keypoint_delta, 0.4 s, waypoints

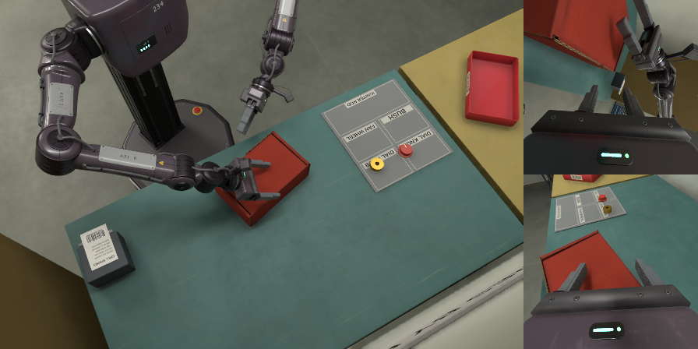R 7 1186 524, 79 58 21, 26 1 -97, 90. L -75 1162 681, -43 38 -82, -7 -92 -38, 45. Base. Camera 2078, -1 91 42, 100 2 0

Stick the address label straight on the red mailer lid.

R440494495540465444500479536 L513485505480512512516508500 B500500500
